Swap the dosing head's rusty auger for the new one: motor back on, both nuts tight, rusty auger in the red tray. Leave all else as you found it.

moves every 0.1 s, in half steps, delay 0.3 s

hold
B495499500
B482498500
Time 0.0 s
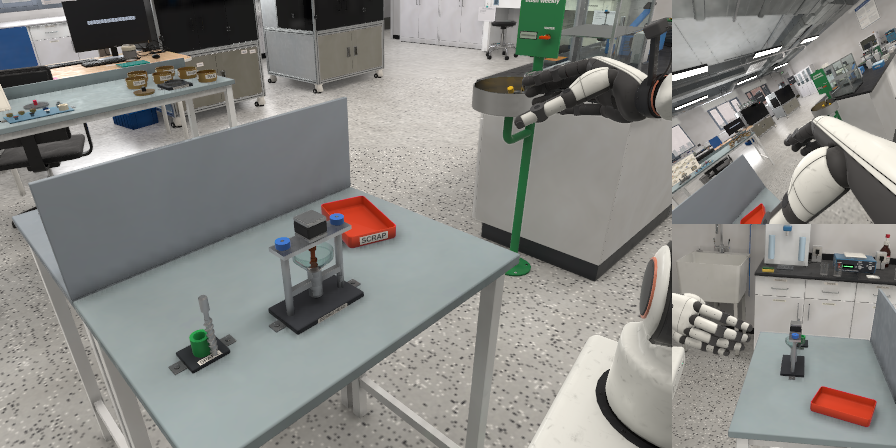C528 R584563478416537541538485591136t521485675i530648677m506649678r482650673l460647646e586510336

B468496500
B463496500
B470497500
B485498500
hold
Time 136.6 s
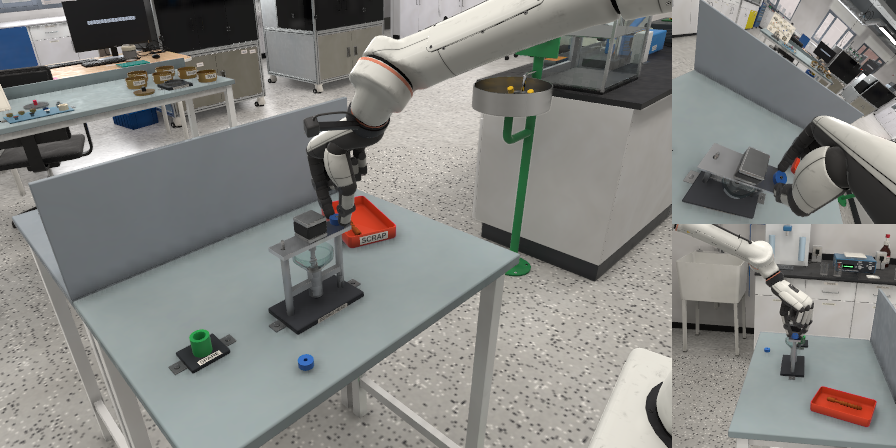C528 R494602451499600500453500588007t515546676i523585678m510564589r485560580l469559572e596506369

hold
hold
Rt512523493i503480493
Rt506510498i501491498
R502496501t500499500i500501500
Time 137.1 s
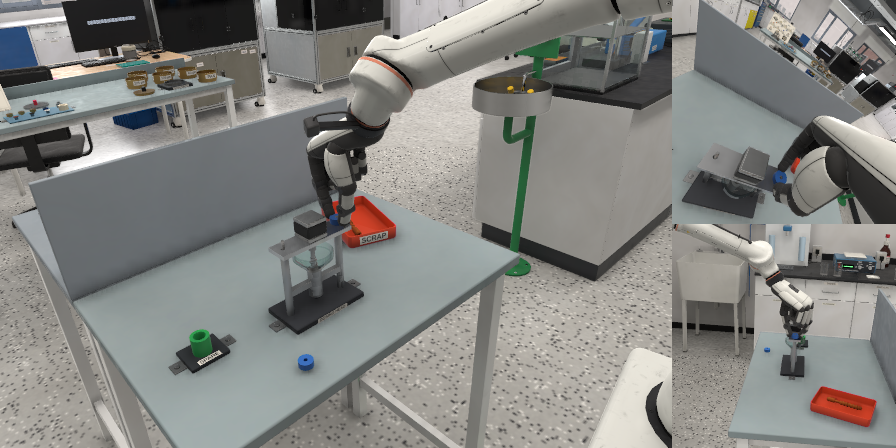C528 R494602451499600500452500588008t516546676i523585678m510564589r485561580l469559572e596506369

Rt500499500
R503496499t501499500i500502500
R503490499t501499500i499502500
R501474498t501497500i499504500
R500458493t503491500i499509500m500498507r501497504l501498505
R501456462500494500500t504488500i500513500m500499506r501496506l500498505
R500464430500488500500t504491500i500510500m499499510r501497509l500498508
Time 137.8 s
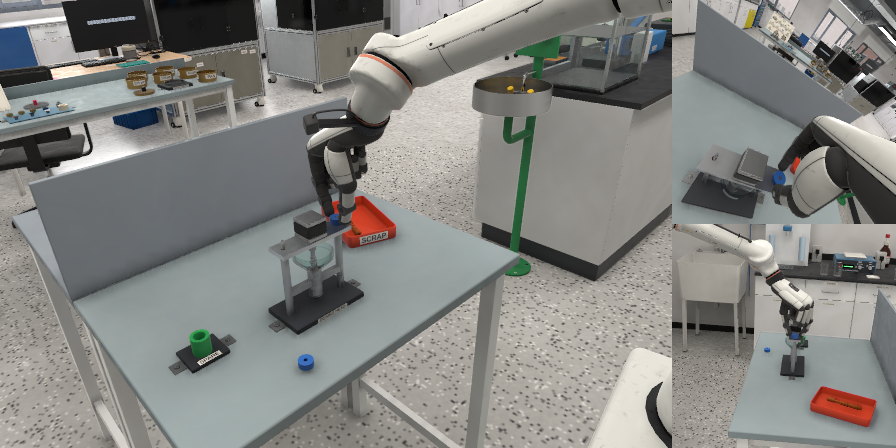C528 R494600451499600500453500588012t516543676i522588678m510564589r485561580l469559572e597506369

R500480403500486500500m499499508r500499507l501499506
R499496388500482500500m499500508r500500506l500500504
R497514384498480499500m500500503l501500502
R492528388498480499500t501500500m500500503r500500503l501500502
R481554407498480499500
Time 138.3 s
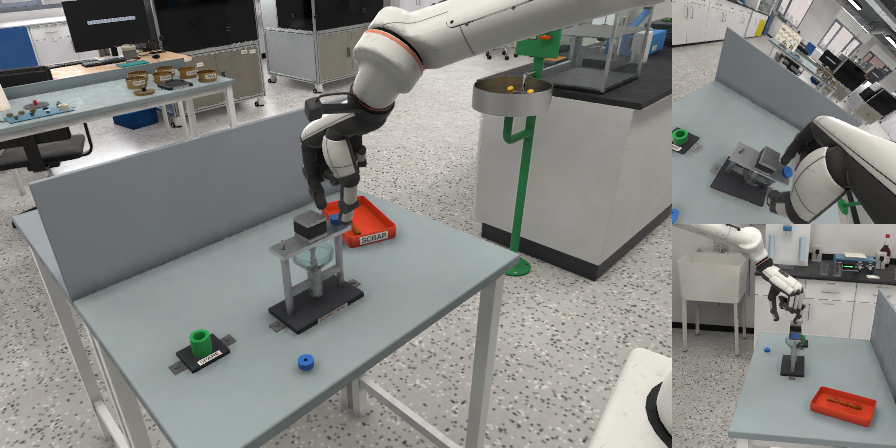C528 R494592435499600500445499584030t520531676i522602678m509562601r486557590l469556581e604504363

R475578427498480499500m500500502l500499502
R470598448496480499500
R468604461497480501500
R468606469497482501500
R470602470499484502500
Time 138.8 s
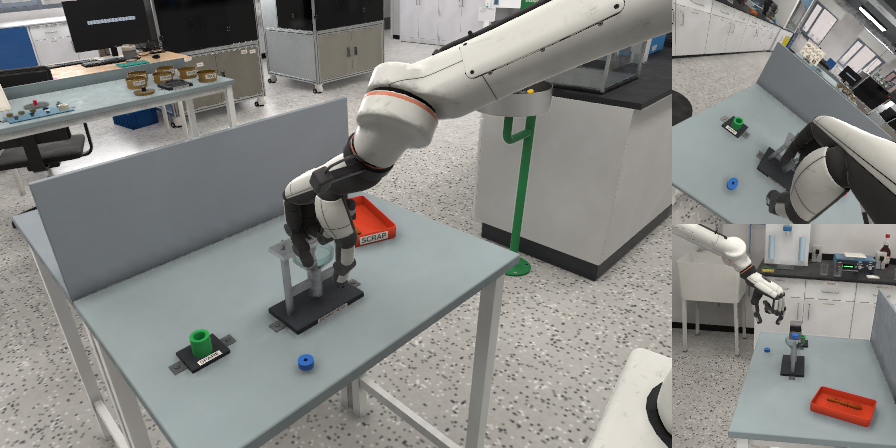C528 R489605410500600501431499572030t521531676i522602678m509562605r486557594l470555584e608503360

R477576480498488503500
R487550487498492503500
R496522495
R501508498
hold
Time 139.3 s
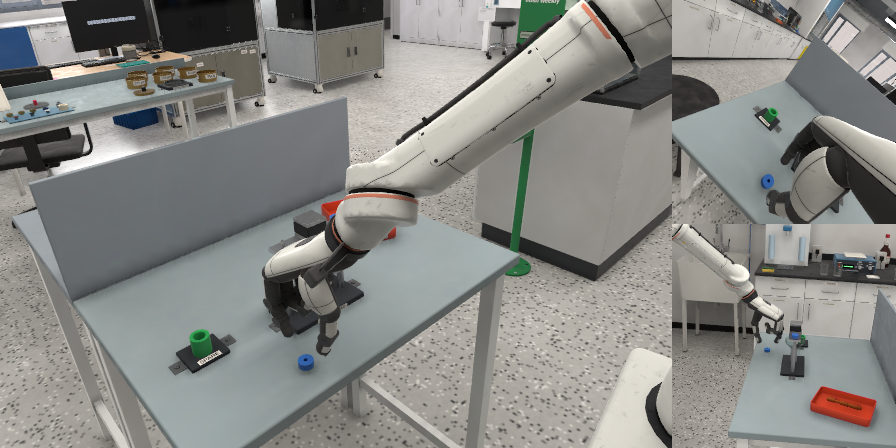C528 R480630402501600500421501561030t521531676i522602678m509562605r486557594l470555585e592506363

hold
hold
hold
R501498503
hold
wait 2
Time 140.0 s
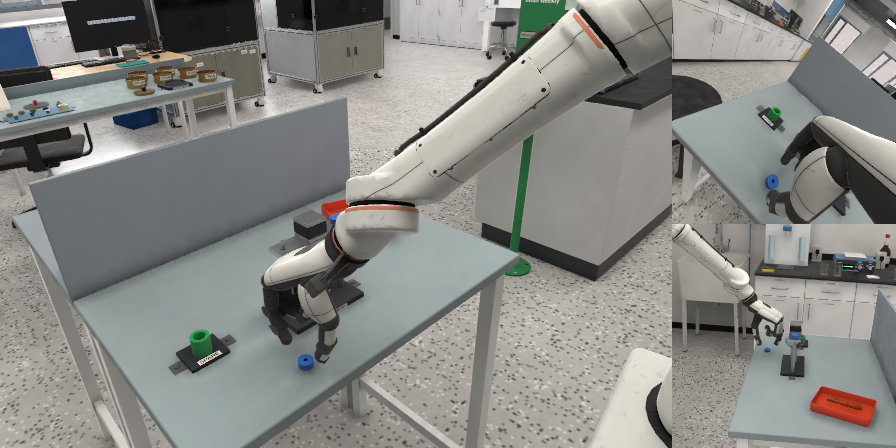C528 R480632402500600500421500561030t521531676i522602678m509562605r486557594l470555585e590506364

R503512499t500504500i499495500
R504526498
R505532496t500504500i500495500
R504528498t500503500i500494500
R503516499t500503500
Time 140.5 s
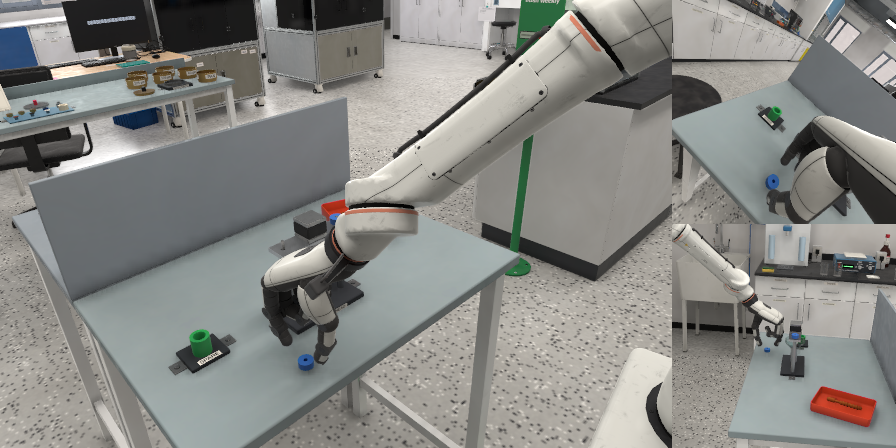C528 R480634402500600500421500561027t522533676i521600678m509562605r486557594l470555585e589507364

Rt500503500i500494500
Rt500503500i500494500
Rt499503500i500494500
Rt499504500i500494500
Rt500504500i501494500
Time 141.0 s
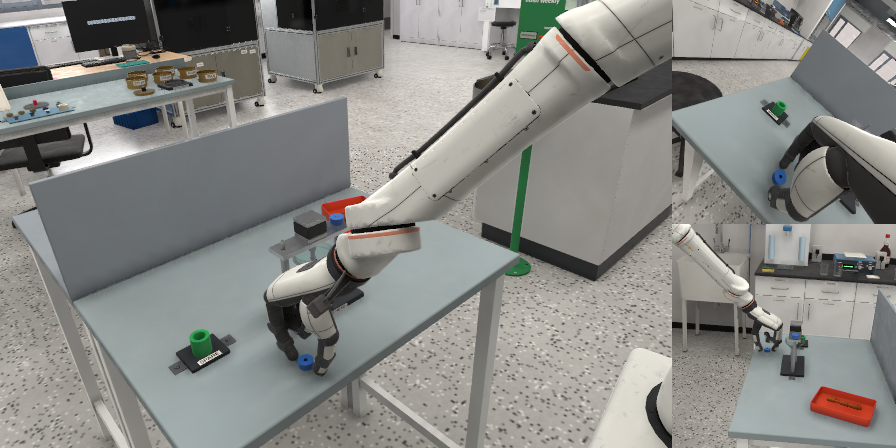C528 R480639401500600500421500561018t522538676i522593678m509562605r486557594l470555585e586508365

Rt500504500i501493499
Rt501500500i500497499
Rt501506499i501493498m500500498r499500499l501501499
Rt501512497i501488496m500499495r500500496l501501496
Rt501516496i502486496
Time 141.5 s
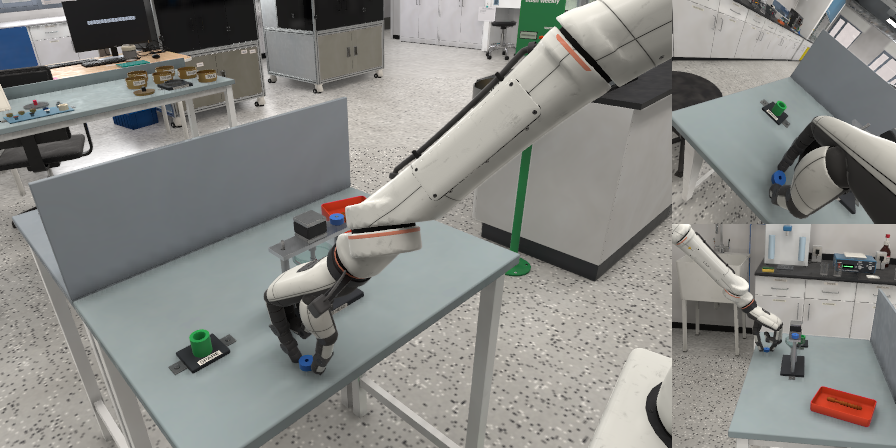C528 R480639401500600500421500561011t521541677i522585679m509562605r486557594l470555585e586508365

Rm500500495r500500496l501501496
Rt501516496i502485495m500500495r500500496l501501496
Rt502516496r500500496
Rt502511497i502490497m500500496r500501496l500501497
Rt502507498i501494498m500500496r499501496l500501497
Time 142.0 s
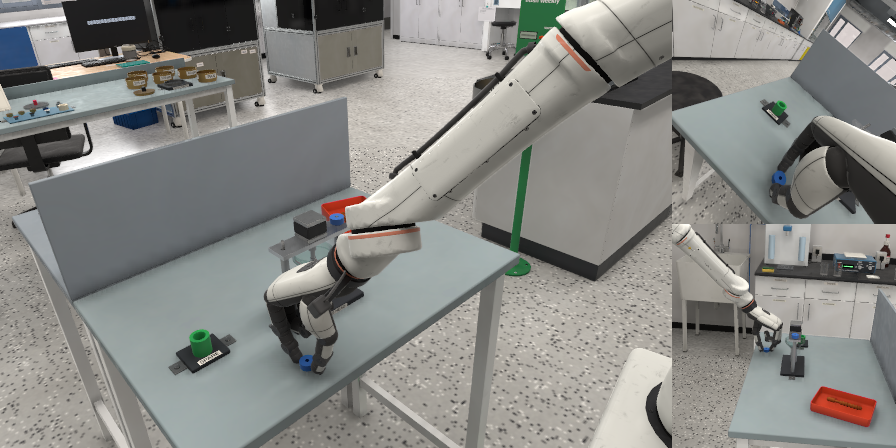C528 R480639401500600500421500561009t521542676i522584678m509562599r486557589l470557580e586508365

R503496499m500500496r499501496l500501497
R502486501m500501496l500501497
R503472502r500502498
R504448505
R507424507
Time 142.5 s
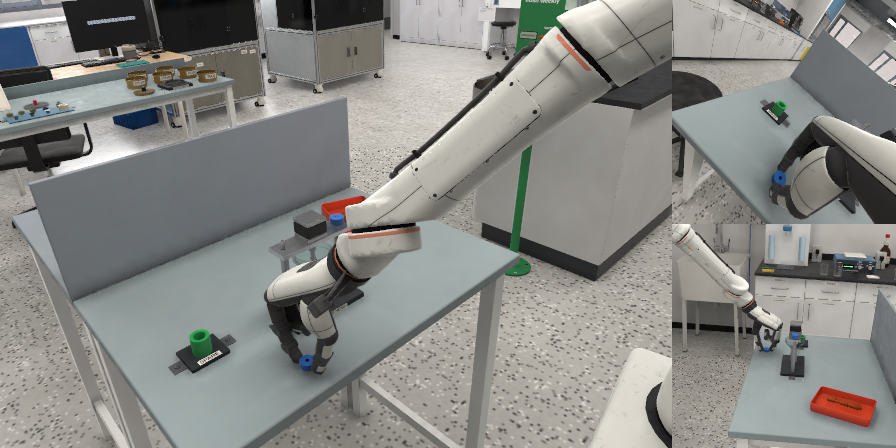C528 R480638401500600500421500561010t521542676i522584678m509562593r486558582l470558574e586508365

R510400510t501508498i501492498m500501499r499502499
R512388511
R511382512501498498500t501510498i501491498
R506382519t501511498i501489497m500500499r500501499
R494398542t501512497i502487496l500500499
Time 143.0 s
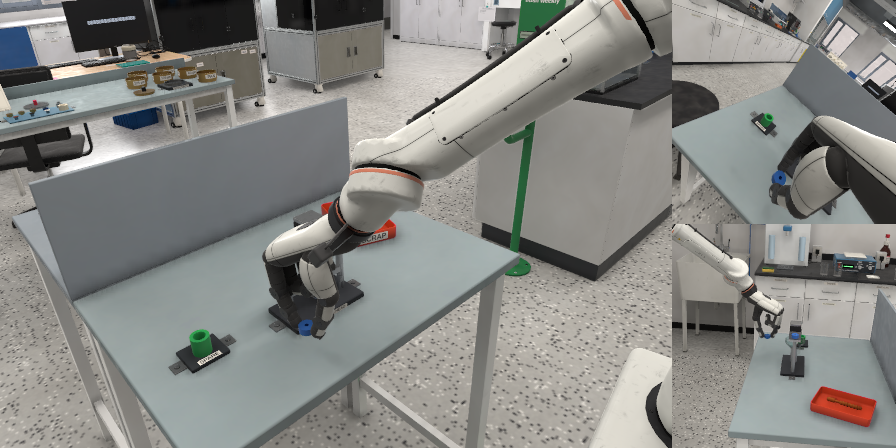C528 R482619403499600500421499561011t521542676i522585678m509564590r486560581l469559573e597505363

R479418570t501514496i502486495
R463448593t502515496i503485495
R456478601
R461506590
R471522567
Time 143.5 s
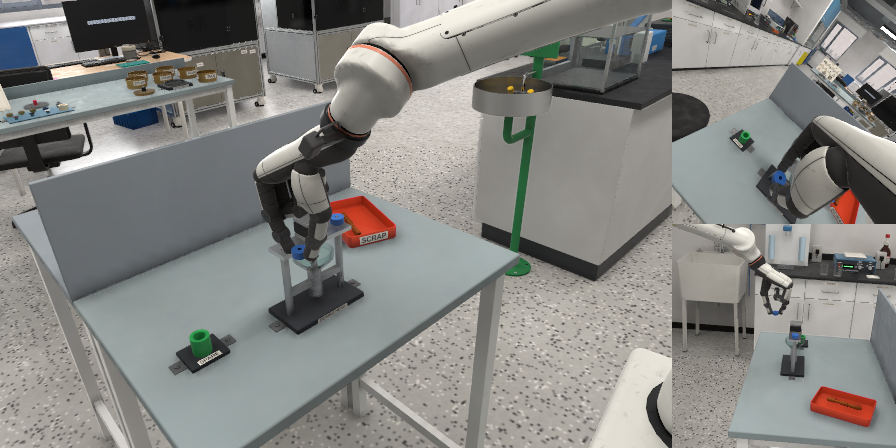C528 R480593415500600500420500560010t521542676i522584678m509564589r486561580l469559572e604504361

R486526534
R498518511
R503508499
Rt502511498i500490497m500500499r500500499
Rt502507498i500494498
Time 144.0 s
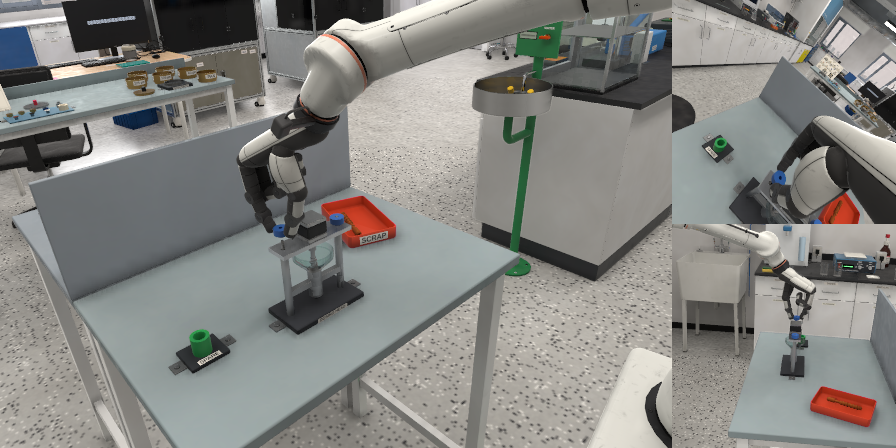C528 R472596432501600499420501560010t521543676i523584678m509564589r486561580l469559572e590507370

Rm499500500
Rm500500501r500500501l501500501
Rt501507499
R504498498
hold
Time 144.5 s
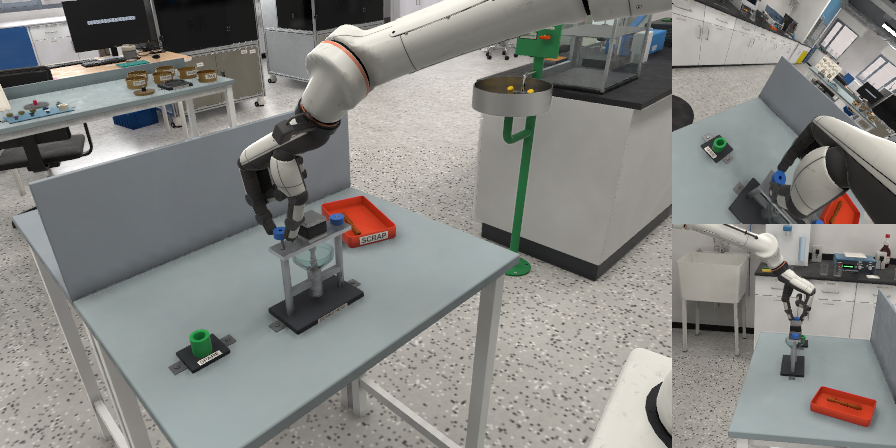C528 R472597432500600500420500560011t522542676i522585678m509564589r486561579l469559572e590507370

hold
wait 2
R503500499
R503502499
R503506499
R502508501
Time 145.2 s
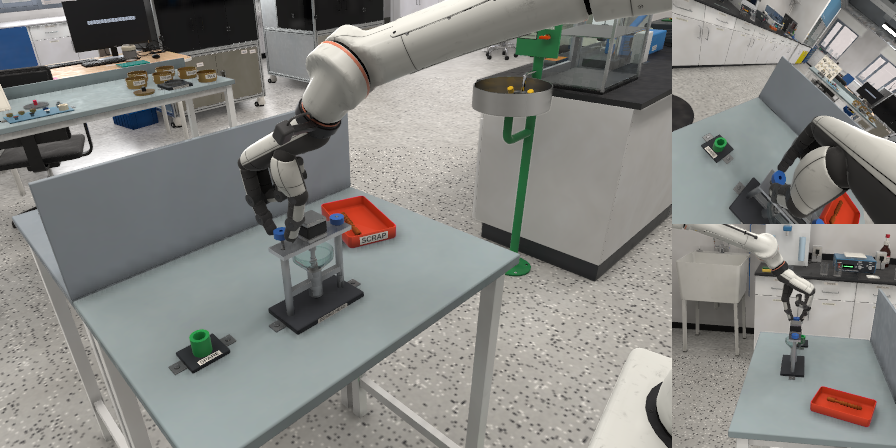C528 R472597432500600500420500560011t522542677i522585678m510564590r486561580l469559573e590507370

R502508501
R503508499
R503506499
R503508499
R504508501
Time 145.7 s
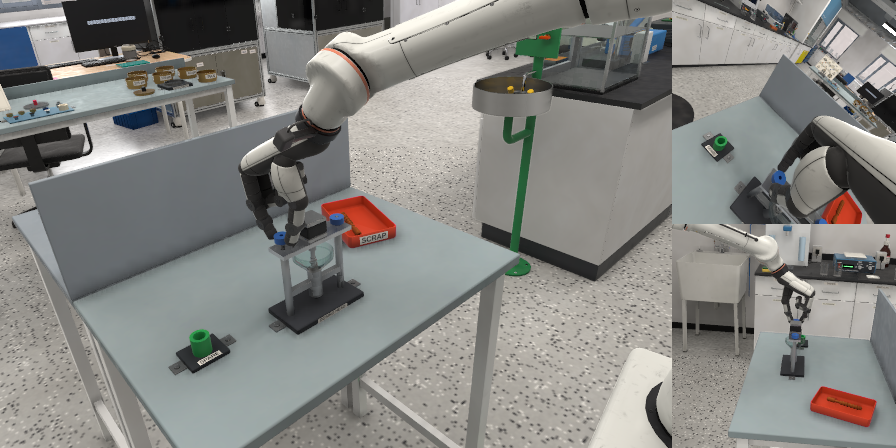C528 R472599432500600500420500560011t522542677i522585678m510564590r486561580l469559573e590507370

R503508499
R503510499t500508498i501492498
R503498499t500510497i501490497
Rt501511497r499500499
Ri502489497
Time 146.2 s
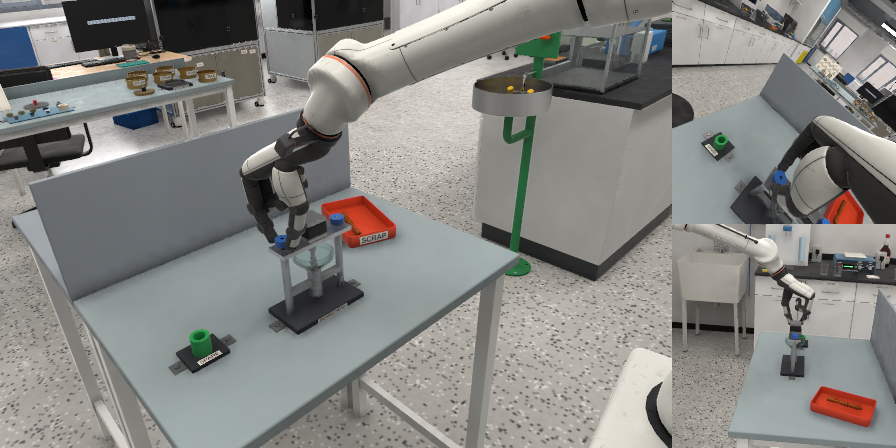C528 R472601432500600500420500560011t522542677i522585678m510564590r486561580l469559573e589507370

hold
Rm500500499
hold
Rt501509498i501491498
R504498498t500504499i500496499
R506496495t500499500i500501500m500500501l500500501
R504496493l500500501
R506498492t500497500i500500499l501500500
R510498471t500497500i500500499l501500500
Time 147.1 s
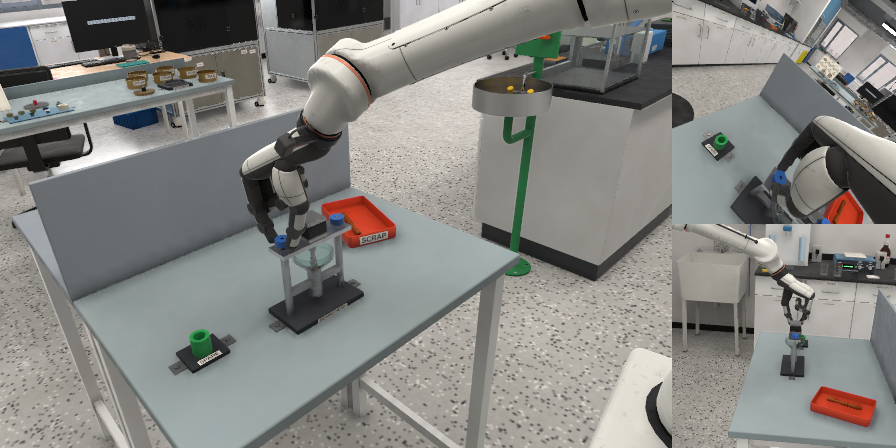C528 R472601432500600500420500560010t522543676i522585679m510564589r485561580l469559573e589507370

R515498445t500495500i500502499m500500501r500500501
R521498469t500491500i500508498m499501505r500498506l501497504
R525498517t500489500i500509498m499498510r500498505l501497505
R537498545t500494500i500511498m500499506r501496506l501498507
R556498545t500499500i498506499m500499508r501497505l501499505
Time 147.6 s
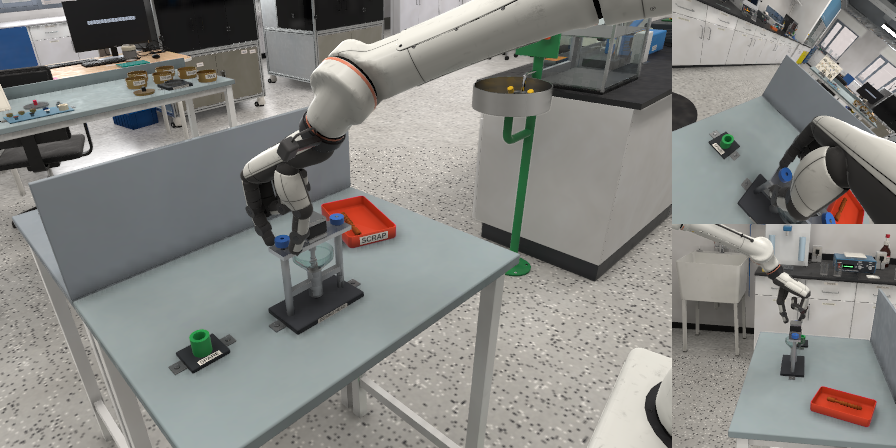C528 R473601426500600501420499560019t521539676i521596679m510564590r485561580l469559573e593506367

R512498528i498497499m500499507r500498505l501500505
R443498509i499495500
R446500468i500495501r500500503l501500502
R502500426r500501502l501500502
R529492457r500501502
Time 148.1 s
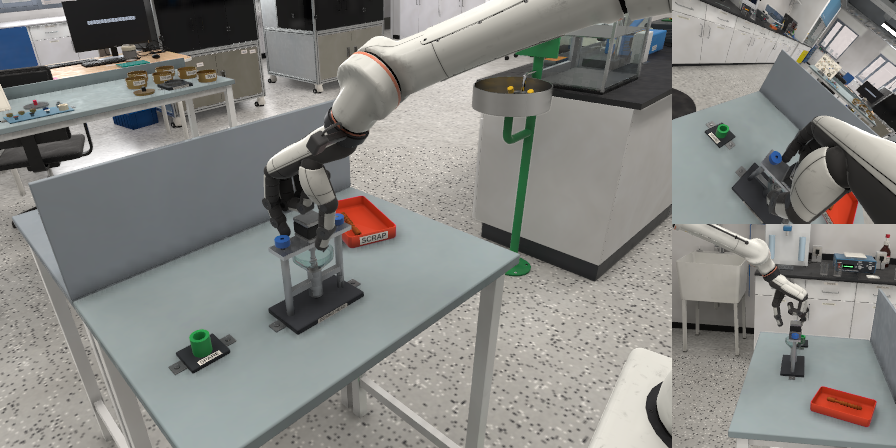C528 R480600432499600500420499560033t521530676i521607677m509562603r486556590l470555582e596506368

R520494523
R528502555
R554502549i498498500
R513500531i499492499
R441500516i500491499
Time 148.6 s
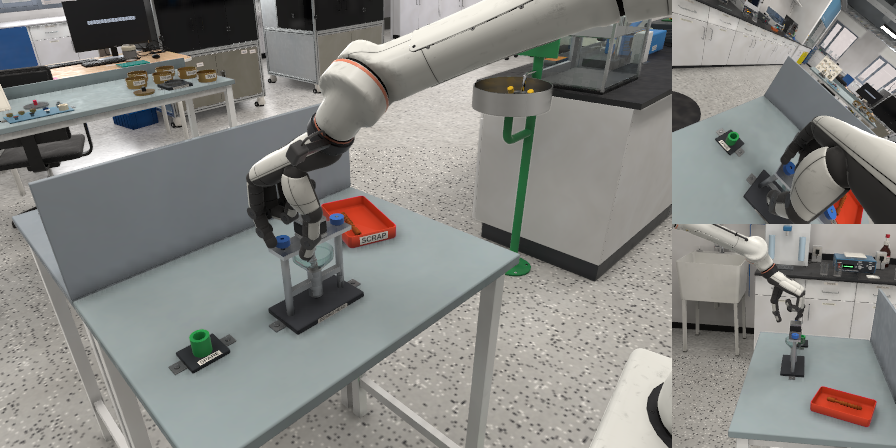C528 R475600425500600501420499560030t521531676i523604678m509561605r486557593l470555585e594506367

R443500471i500498500
R506500424
R533494455i500501500
R522496525
R528502555
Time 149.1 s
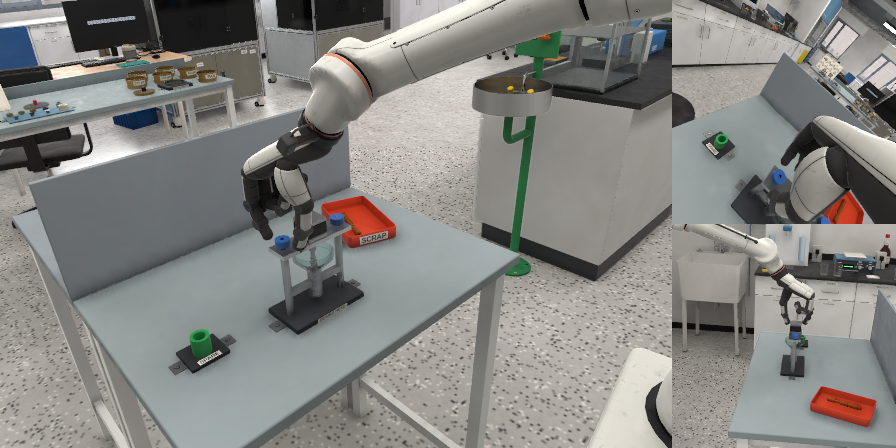C528 R472601430501600500420501560029t521531676i521601678m509561605r486557593l470556585e590507369

R553502550
R515500532i499493499
R441500516i500492499
R444502472i500498500
R503502425
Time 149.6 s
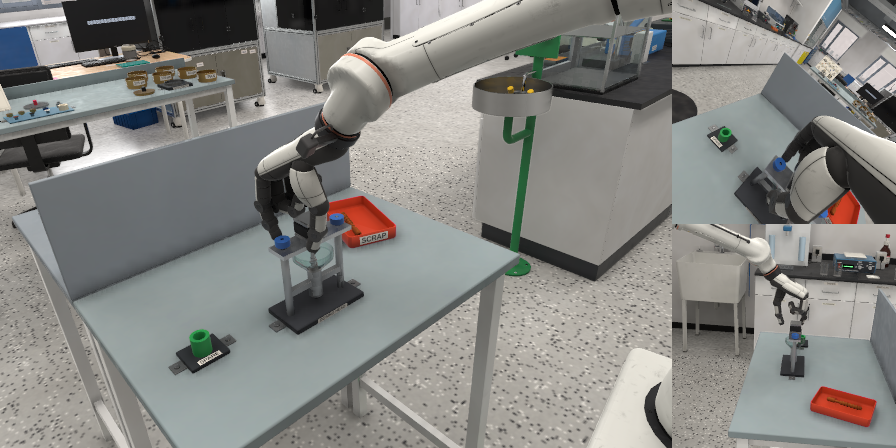C528 R480601431500600501420500560032t521531676i521608678m509561605r486557593l470556585e596505367

R533494452
R522494525i500500501
R527502557i499500500
R553504550
R515502532
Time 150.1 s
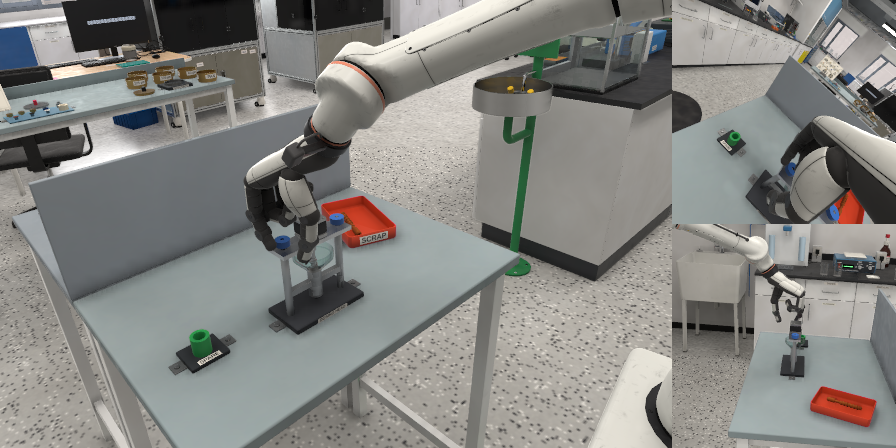C528 R476600423500600501420499560029t521531676i522602678m509561605r486557593l470556585e595505366

R442500514i500493499
R444502472i500498500
R506502424
R532494456
R522494525
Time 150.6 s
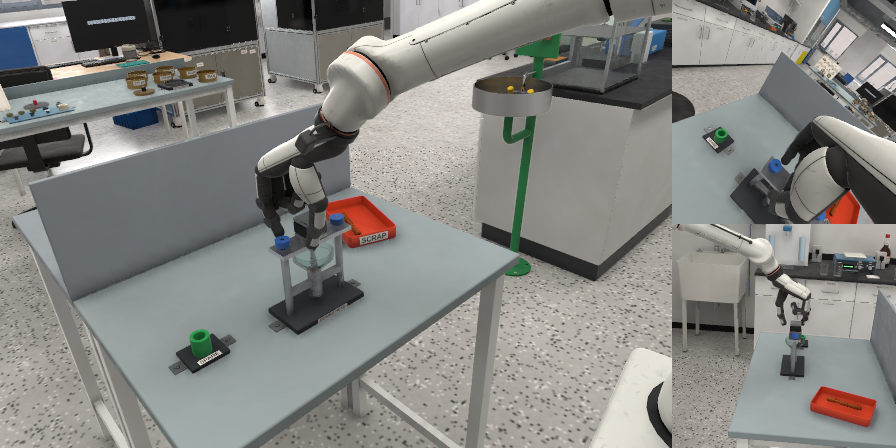C528 R475600432500600500420500560030t521531676i521603678m509561605r486557593l470556585e591507370

R527502557
R554504549
R514502529
R441500516i501493499
R444502472i500498500
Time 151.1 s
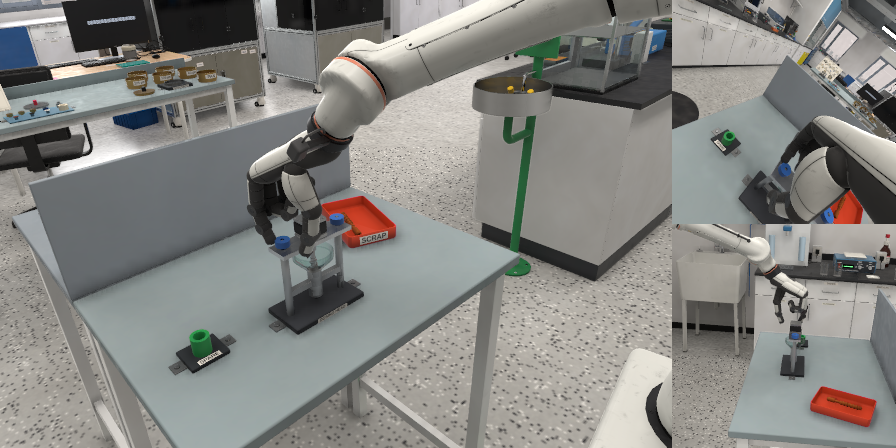C528 R476601428500600501419499559032t521531676i522608679m509561605r486557593l470556585e595506367

R505502426
R533494455i500501500
R523494523i500500499
R528502555
R553502550i498499500
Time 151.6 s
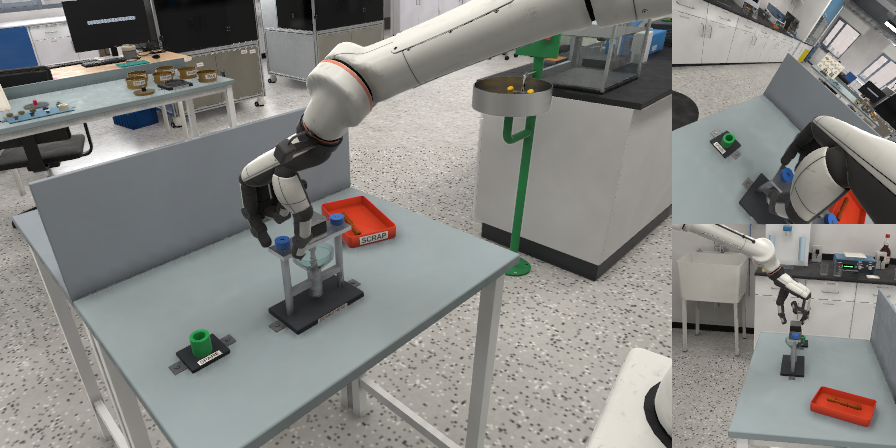C528 R474602425501600500420501560029t521531676i521602678m509561605r486557593l470556585e593506367

R513500531i499493500
R441500516i500492500
R444502472i500498500
R505502426
R533494455
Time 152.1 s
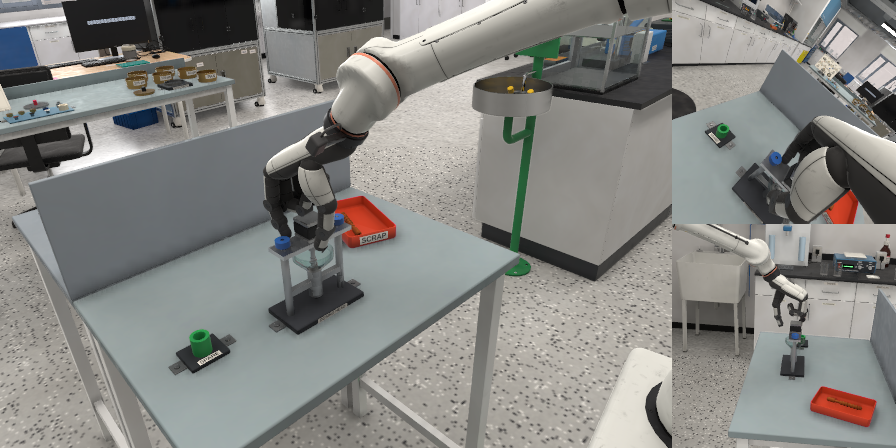C528 R480601432499600500420499560030t521531676i521604678m509561605r486557593l470556585e595506368

R522496525
R529502556
R554504549
R515502532
R441500516i500493499
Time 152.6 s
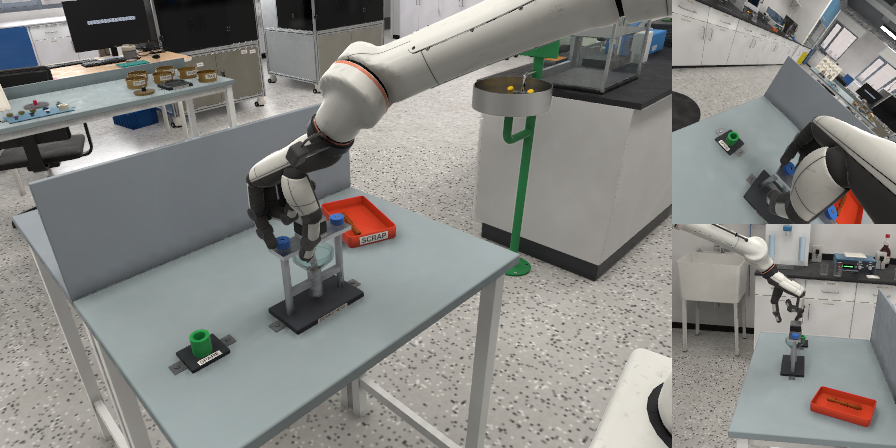C528 R475601425499600501420499560030t521531676i523603678m509561605r486557593l470556585e594506367

R444500472
R506502424i500499500
R534494453i500501500
R522496525
R527502557
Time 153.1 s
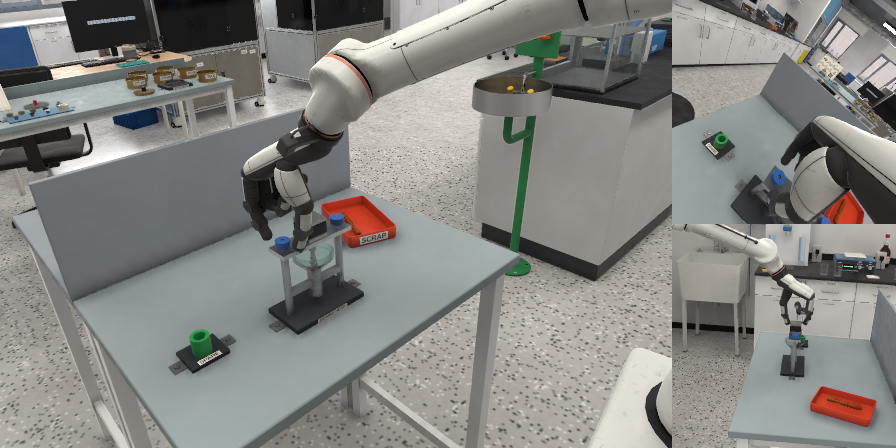C528 R472602430501600500420501560029t521531676i521602678m509561605r486557593l470556585e590507370

R552504552i498500500
R515502532i498493499
R441500516i500492499
R444502472i500498500
R507502425
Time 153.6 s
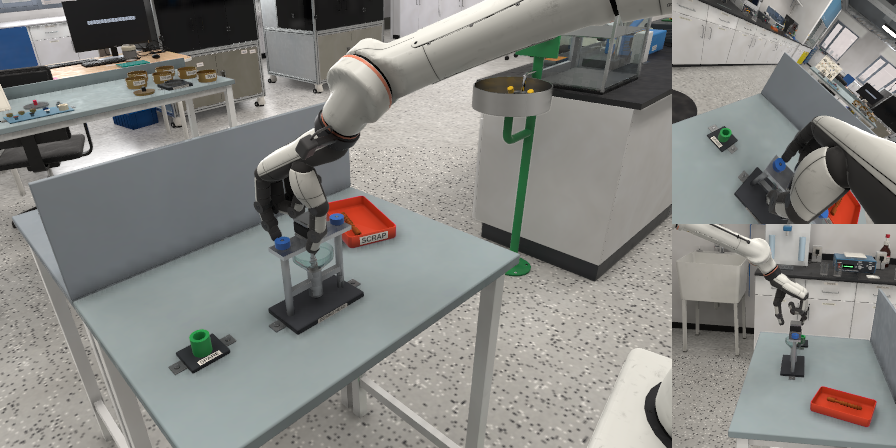C528 R480601431500600501420500560032t521531676i521608678m509561605r486557593l470556585e596505367

R535494456
R522494525
R527504557
R553504550i498499500
R513502531i499494499
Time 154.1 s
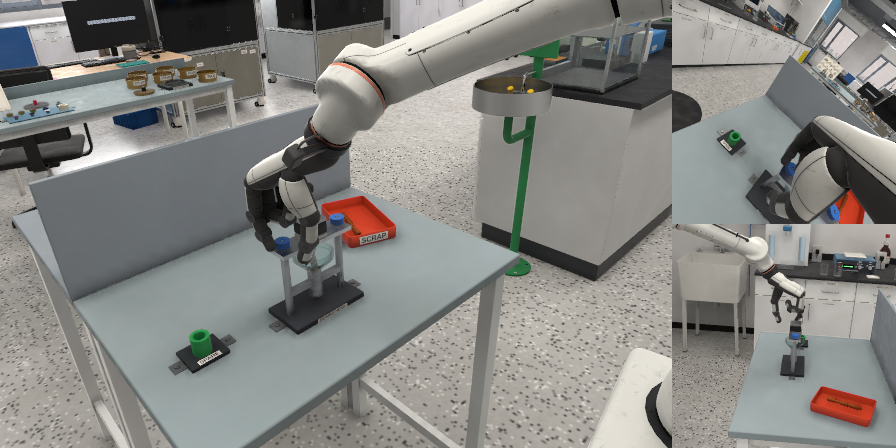C528 R476601423500600501420499560029t521531676i521602678m509561605r486557593l470556585e595505366

R441500516i500493499
R440502478i500498500
R495502436
R530494455i500501500
R530494506i500500499
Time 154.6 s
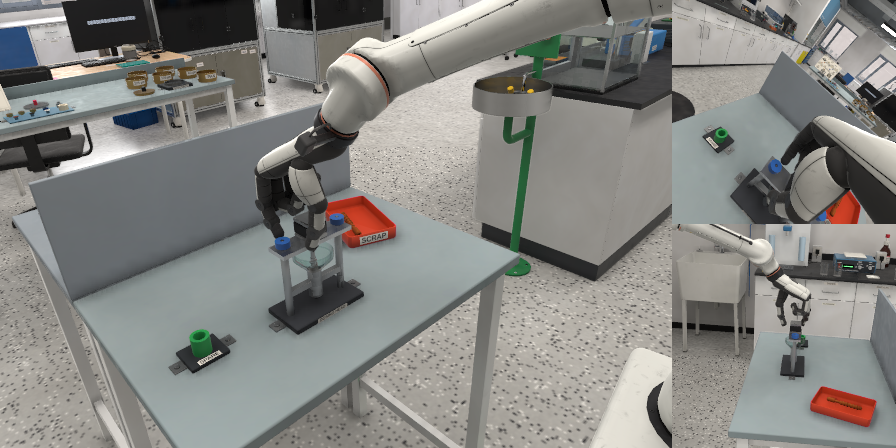C528 R474601433500600500420500560029t521531676i521602678m509561605r486557593l470556585e591507370

R517502528i500500499
Ri499498500
Ri499495500
Ri499494500
Ri499493499
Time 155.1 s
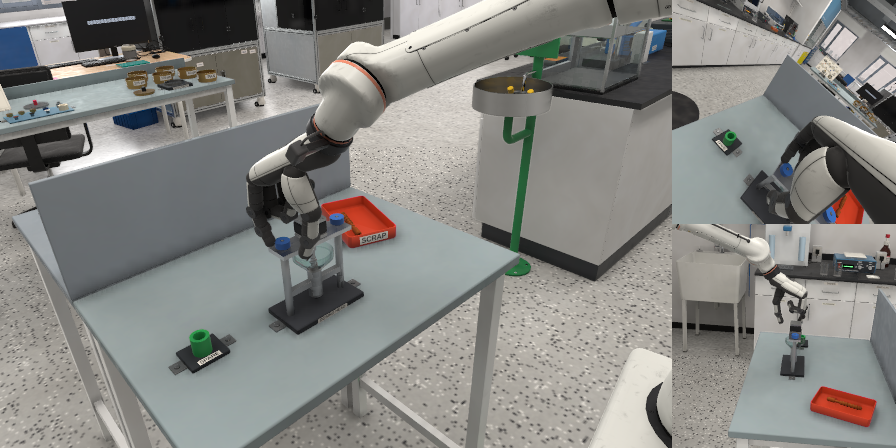C528 R475601427500600501420499560031t521531676i522606678m509561605r486557593l470556585e594506367

Ri499492499
R524502514i500491499
R549502531i500490499
R522502532i500487499
R455502520i501486498
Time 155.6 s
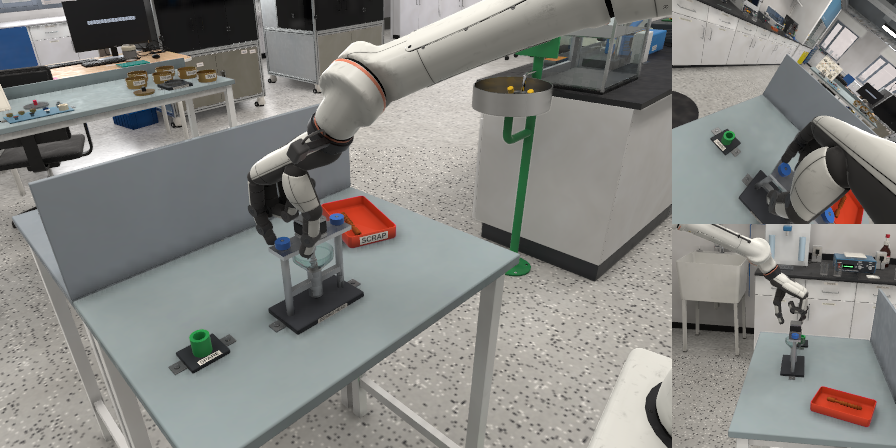C528 R475601427500600501420499560031t521531676i521606678m509561605r486557593l470556585e594506367

R438500485i501493499
R483500443i501500500m500501501
R520496453i500505501
R527496506i499506501
R535500541i499504500
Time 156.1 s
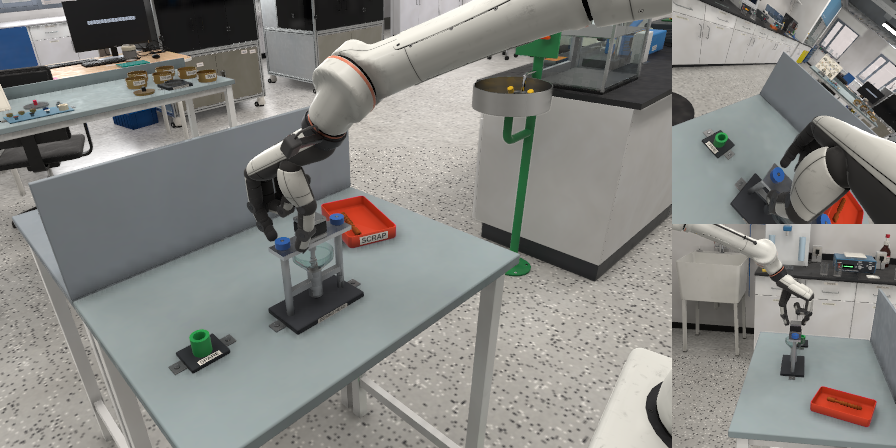C528 R472602431501600500420501560026t521531676i521596677m509561605r486557593l470556585e590507370

R556502545i499501500
R526502532i499495499
R453500516i500492499
R435500485i500497500
R483502443i500499500
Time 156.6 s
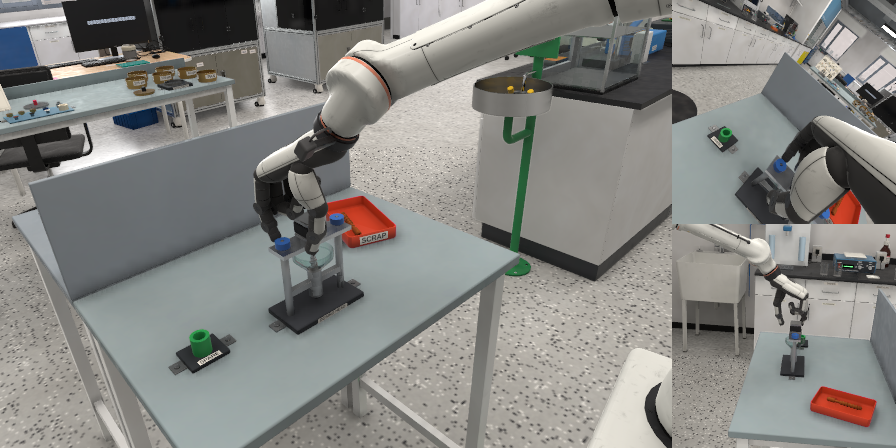C528 R480601431500600501420499560033t521531676i521608679m509562606r486557593l470556585e596505367

R523496452
R530494506
R534500542
R553502546
R526500532
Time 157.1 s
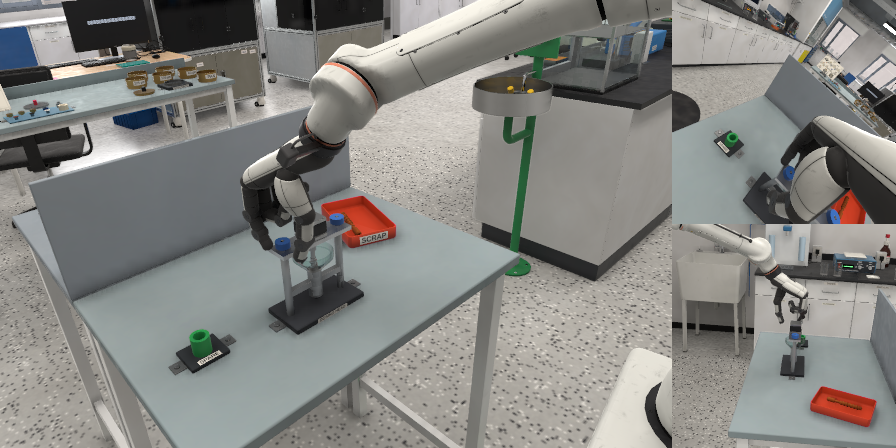C528 R474601424500600501420500560030t521531676i521602678m509562606r486557593l470556585e593506367

R457500517i500492499
R436500483
R483502443i500499500
R523494452i500501500
R530494506
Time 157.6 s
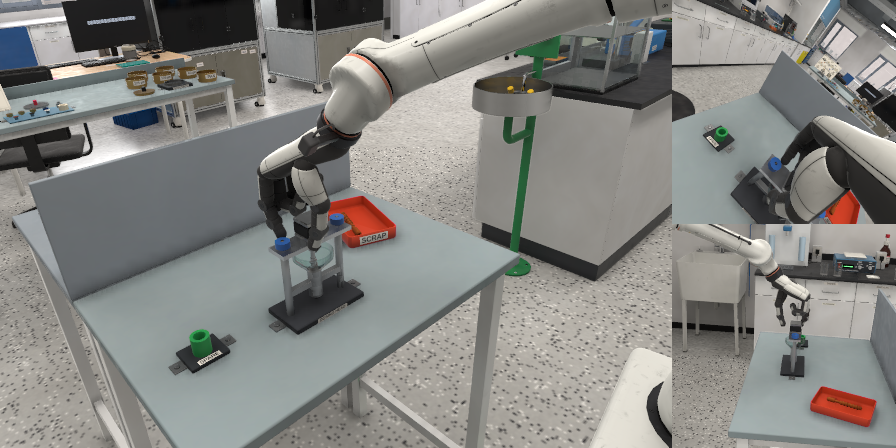C528 R476601432499600500420499560030t521531676i521602678m509562606r486557593l470556585e592507369

R535500541
R553502546i499499500
R527502535
R459504521498502499500i498490499
R438502484i499496500
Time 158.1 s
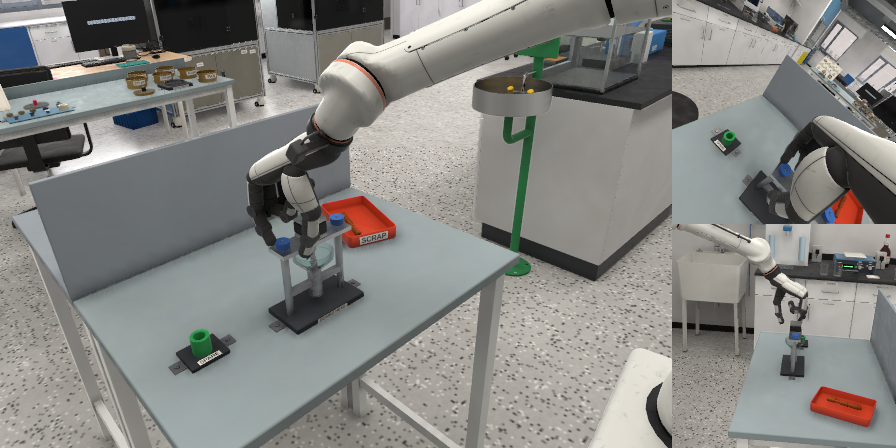C528 R476601428499600501420499559032t521531676i523606678m509562606r486557593l470556585e594506367

R483502443i500499500
R522494450
R531494497
R519500525
R513502521i499500500
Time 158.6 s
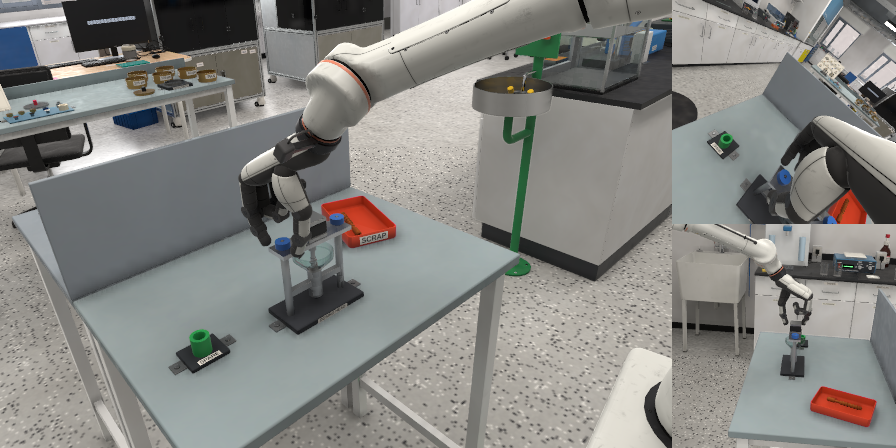C528 R472602427501600500420501560029t521531676i521602678m509562606r486557593l470556585e591507368

hold
Ri497501500
hold
R502502518i496501500
R489502527
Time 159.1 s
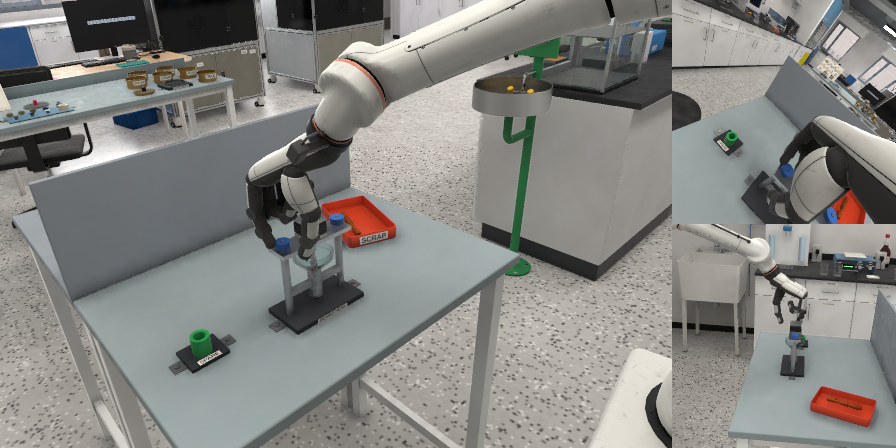C528 R475601426499600500419499559029t521531676i524601678m509562606r486557593l470556585e594506367

R486502531i495502500
R489500524i499500500
R497498512i501500500
hold
hold
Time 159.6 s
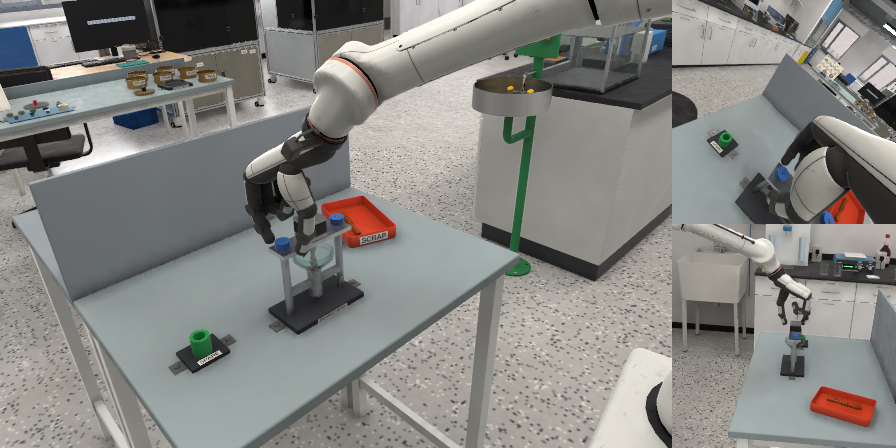C528 R473602430500600500420500560030t521531676i520603678m509562606r486557593l470556585e591507369

Ri500499500
Rt500504500i500494500
hold
Ri500494500
Rt500503501i500494500
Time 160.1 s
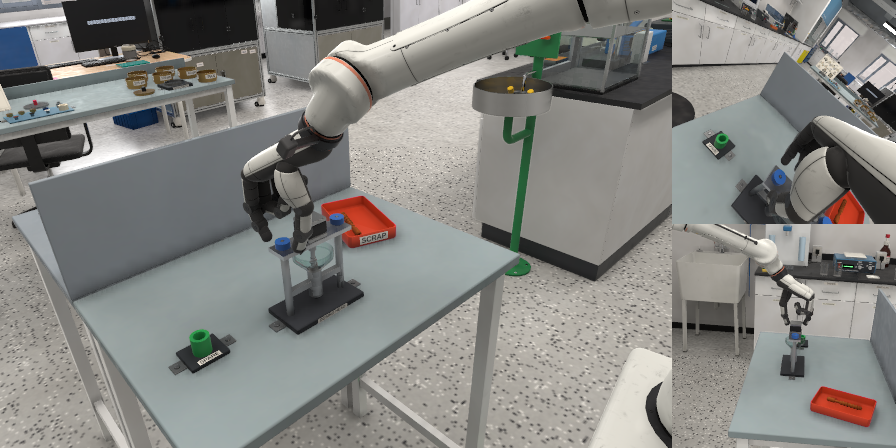C528 R472602432500600500420500560030t521531676i521602678m509562606r486557593l470556585e590507370

Ri500494500
Rt500504500i500494500
Rt500506500i501494500
Rt500506500i501494500
Rt500505500i501494500
